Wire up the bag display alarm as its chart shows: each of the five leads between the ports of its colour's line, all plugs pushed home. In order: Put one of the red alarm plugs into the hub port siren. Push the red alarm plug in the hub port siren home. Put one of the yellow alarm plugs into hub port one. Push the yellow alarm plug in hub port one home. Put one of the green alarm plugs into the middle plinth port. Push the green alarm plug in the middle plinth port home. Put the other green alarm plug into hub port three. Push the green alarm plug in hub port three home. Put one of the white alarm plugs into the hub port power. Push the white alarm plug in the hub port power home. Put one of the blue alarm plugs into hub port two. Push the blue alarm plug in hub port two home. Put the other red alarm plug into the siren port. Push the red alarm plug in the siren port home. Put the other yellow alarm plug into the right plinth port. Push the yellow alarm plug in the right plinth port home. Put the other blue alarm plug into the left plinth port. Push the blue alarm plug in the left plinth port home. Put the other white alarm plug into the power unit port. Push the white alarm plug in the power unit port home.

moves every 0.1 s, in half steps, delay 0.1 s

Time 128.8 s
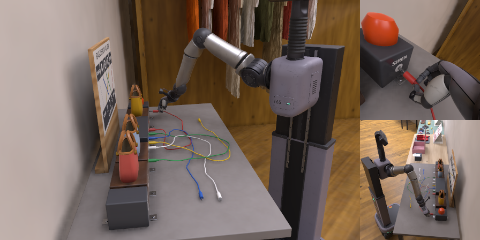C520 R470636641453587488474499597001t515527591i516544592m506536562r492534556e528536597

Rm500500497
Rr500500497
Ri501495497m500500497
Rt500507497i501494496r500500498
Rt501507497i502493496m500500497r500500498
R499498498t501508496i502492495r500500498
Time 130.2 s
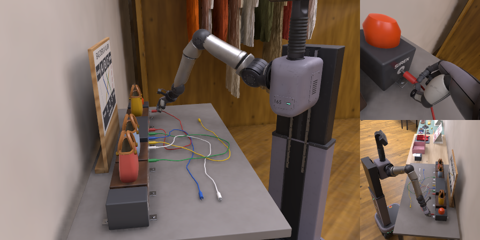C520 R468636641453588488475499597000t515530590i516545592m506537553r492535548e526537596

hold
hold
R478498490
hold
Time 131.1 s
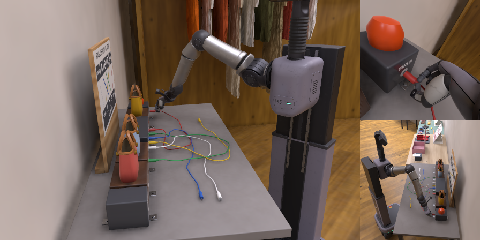C520 R466636640453587488475499597000t515530589i516545592m506538553r492536547e525538594

R478498490
R479498491
R483498493
R493498495
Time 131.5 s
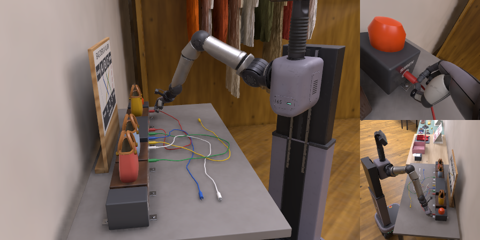C520 R465636640453588488475500597000t515530589i516545592m506538553r492536547e525539594

R500498497
R503498497
hold
hold
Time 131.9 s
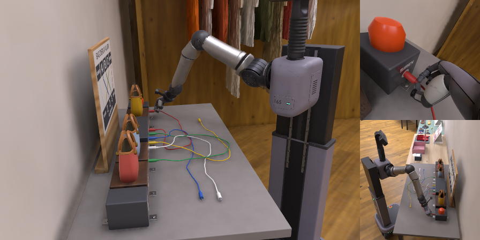C520 R465636640453587488474499597000t515530589i516545592m506538553r492536547e526538595

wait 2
Rt501507497i502491495m500500501
Rt500501499i500499497m500499504r500499503
Rt499494501i499509499m500498505r500499504
Rt499490502i499512499m500499505r500497506
Rt499490502i498511500r500498506
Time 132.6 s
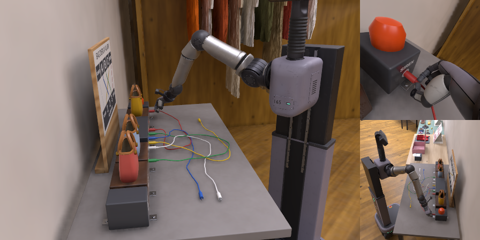C520 R465636640453587488474499597000t515530589i516547591m506537556r492535550e526538595

Rt499495500i499505500m500500505
R502496499t500499500i500501501r500501502
hold
R507486499500502500500
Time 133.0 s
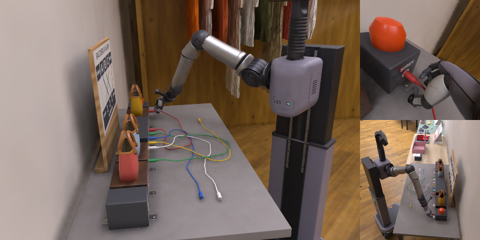C520 R465636640453587488474499597013t514521591i514557592m506536562r492534555e526538595

R516466497500506500500
R535450491500518500500
R558444479500538500500
R581450465500556500500
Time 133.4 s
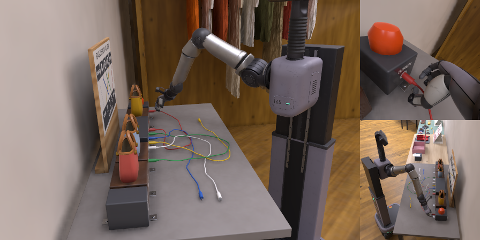C520 R468631640452587490479499598013t514521591i514557592m506536563r492534556e527533589

R594462453500568500500
R600476448500574500500
R603486445500576500500
R605492444500576500500
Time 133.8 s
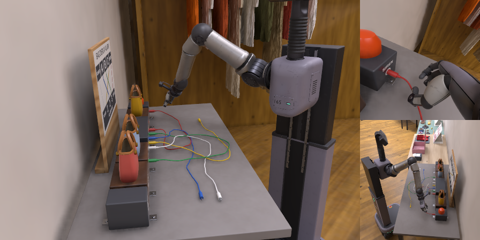C520 R481625634452587507514500599013t514521591i514557592m506536563r492534556e524532561

R603496442500576500500
R602500441500576500500e525658303
R602504441500576500500e540656341
R603506442500576500500
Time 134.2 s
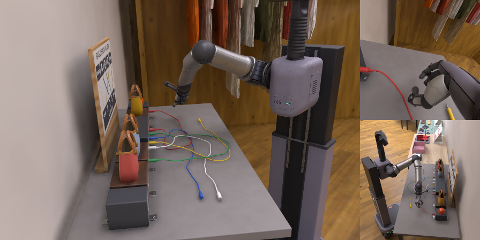C520 R497624626458587525551500586013t514521591i514557592m506536563r492534556e526552530

R605506444500578500500
R606510445500578500500
R603514445500578497500
R593528451500574497500
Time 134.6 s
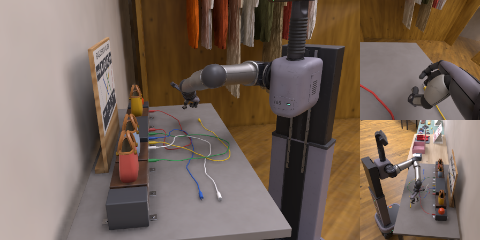C520 R513625618471587539581501559013t514521591i514557592m506536563r492534556e533566518

R572544461499566498500
R550548472500552500500
R529536485
R515518493500516500500
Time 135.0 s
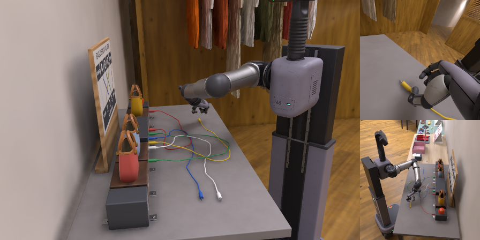C520 R524632612486587547596500529013t514521591i514557592m506536563r492534556e534573517

hold
hold
hold
hold
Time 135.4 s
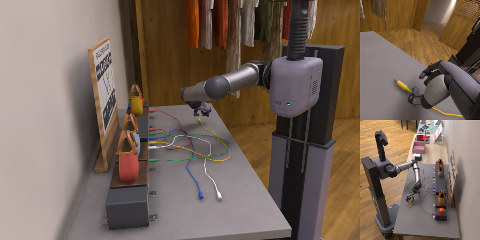C520 R526633612488587547597500524013t514521591i514557592m506536563r492534556e533573517

R496512514
R494526526499502498500
R492544536
R492552536e469538537
R495550525e480538528
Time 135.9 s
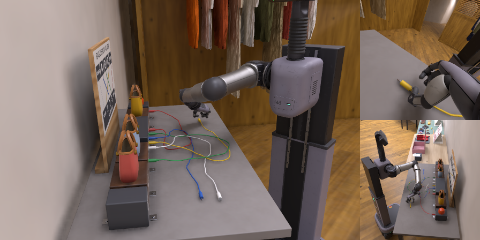C520 R525638615489588547597500523013t514521591i514557592m506536563r492534556e529577522

R498542513
R501528504
hold
hold
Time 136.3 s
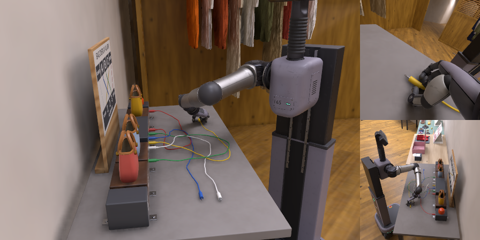C520 R524644618489588547597499523012t514522591i514557592m506536563r492534556e528580524

Rt500505500i500495500
hold
Ri501495500
R502500499i501495500
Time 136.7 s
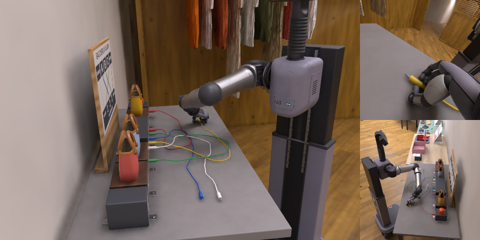C520 R524644618489588547597500523008t515524591i515554592m506536563r492534556e528580524

Ri500495500
Rt499502500i500495500
Rt499503500i500499500
Rt500501499i501498499
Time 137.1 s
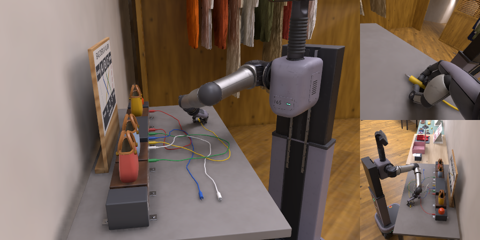C520 R524644618489588547597500523003t515526591i515548592m506536563r492534555e528580524

Rt500504498i501495498m500500498r500500498
Rt500505498i501493497m500500497
Ri501495497r500500497
Ri501495498m500500497
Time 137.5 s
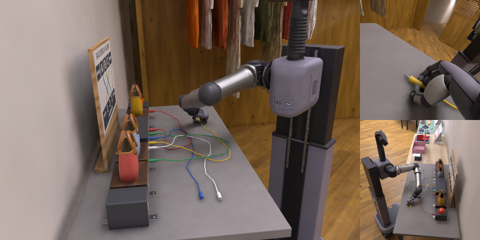C520 R524644618489588547597500523002t515527590i516547592m506536561r492534554e528580524

Rt499502499i500497499r500500498
Rt500502499m500500497r500500498
Rt500503499
Rt500503499r500501499
R502498499
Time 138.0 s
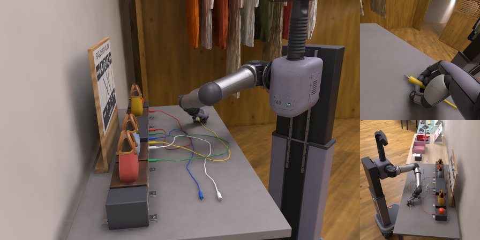C520 R524644618489588547597500523002t515526590i515547592m506536556r492535550e528580524

R503484500t500504499
R504466499t500503499r500500499
R506446500
R507438499
R507450499r500500501
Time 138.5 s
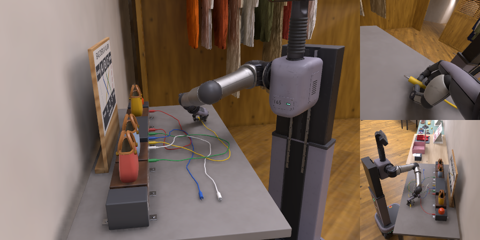C520 R524639618489588547597500524002t515527590i515547592m506536556r492535550e528577523

hold
hold
hold
R503498500
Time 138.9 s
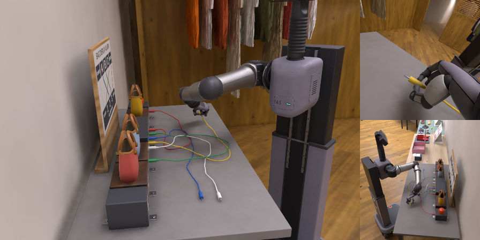C520 R525635618489588547597500523002t515527590i515547592m506536556r492535551e528575522

hold
R502496499t501504499i501496498m500500501
R496478498500496500500t501506498i501495497m500501499r500500499
R485458495500490500500i501494497m500501498r500500498
R465452490500472500500
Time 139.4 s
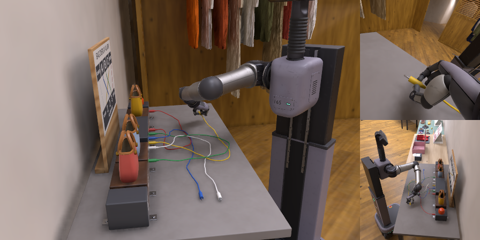C520 R524633618489588547597500524002t515527590i515547592m506537556r492535550e529573522

R447458485499452498500m500500498r500501498
R430472481499438498500i501494497e529474472
R421480479499430498500e529470472
R418488478497428500500e523466480
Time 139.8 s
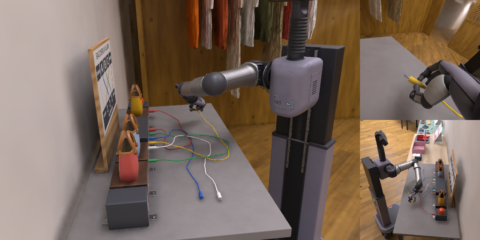C520 R516627616479588542588499547002t515527590i515547592m506537554r492536548e533569518

R417492477497428500500
R418496478499428498500
R417498477499426498500
R416502480499426498500
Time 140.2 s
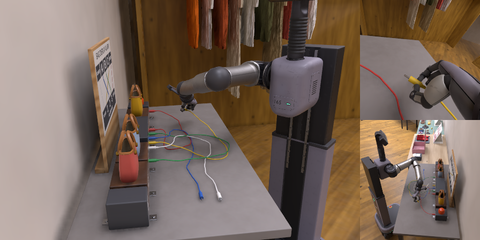C520 R502626612465589529564499577002t515527590i515547592m506537554r492536548e534562517

R416504480497426497500t500507497i501493496m500501499r500500499
R416506480497428497500t501508497i502492496
R416510480500428497500t501509496i502491495
R419516480500428497500t501510495i502490494
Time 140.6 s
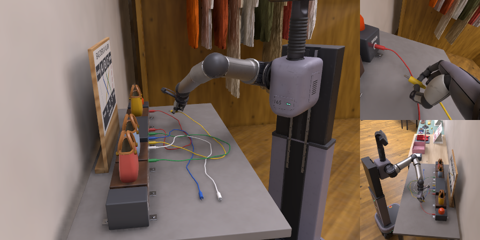C520 R490627609459590515534500594002t515527590i516546592m506538553r492536547e532551523

R421524482500432497500t502511494i501489493
R430536484500450500500t502513494
R443544486498470501500
R462536490t501512494
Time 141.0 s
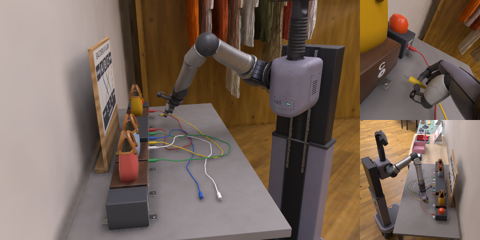C520 R476632606458591499497500600002t515528590i516546592m506538553r492536547e525536545

hold
Rt501508496i502492495
Rt501505498i501494497
hold
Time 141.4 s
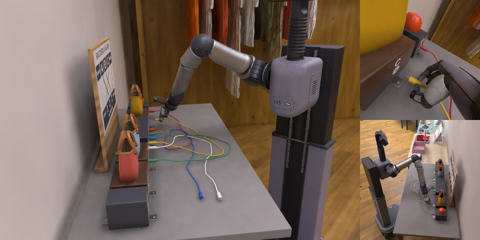C520 R473636605458591497493500600002t515528590i517546592m506538553r492536547e523538547

hold
hold
R490498498500498503500
R480496496500498506500
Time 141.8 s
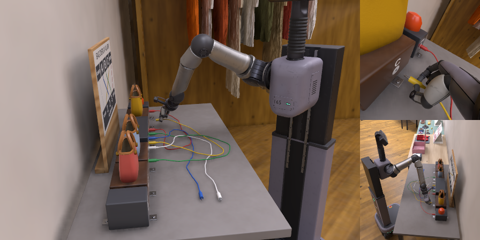C520 R473636605458591497493500600002t515527590i515546592m506538553r492536547e523538547

R472496495
R472496495
R475498495
R475498495501500502500
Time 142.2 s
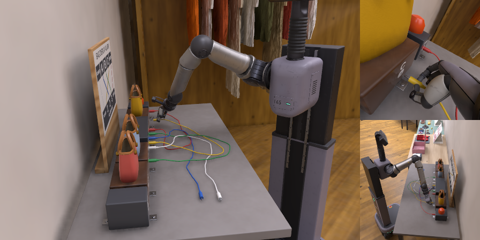C520 R469636604456590496492500600002t515527590i515546592m506538553r492536547e523540546

R476498497
R478498496
R480498496t501507497i501493496
Rt502509496i502492495
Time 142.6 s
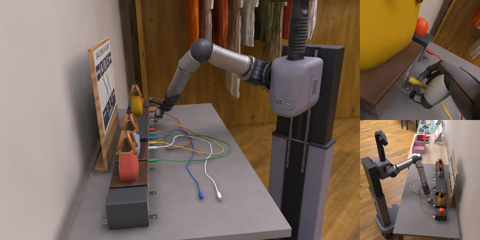C520 R465635604455589497493500600002t514527590i515546592m506538553r492536547e522544544

Rt502510496i502491495
Rt502511496i502490494
Rt503511495i501488492
Rt503512495
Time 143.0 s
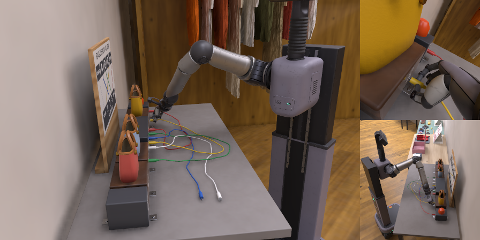C520 R465636604455589497493500600002t513528590i517547592m506538553r492536547e522544543

hold
Rt503509496i502490494
R500498497t501503499i501497498
R503498497t500499500i500501500
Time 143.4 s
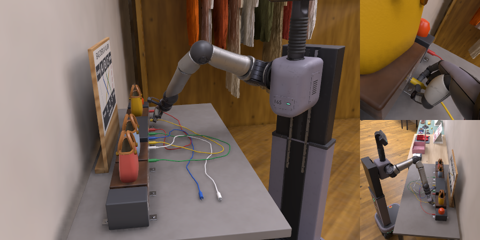C520 R464635604455589497493500600002t513528590i515547592m506538553r492536547e522544543

R507498499t500498500i500502500
R513500500t500496500i500503500
R526500499t500495501i500504500
R536500498t501496500i499507499m500499504r500499504
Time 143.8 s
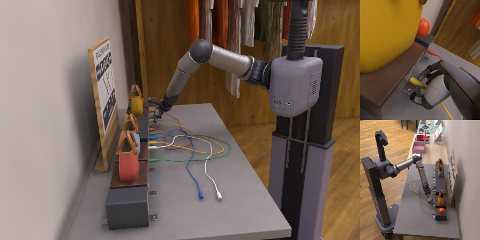C520 R466636604455589497492499600008t513524590i515551592m506538553r492536547e522542544

R533500498t501500500i499505499m500498506r500498505
Rt501501500m500498506r500498506
Rm499500505r500499505
Rt501503500i500496500m499500504r500500504
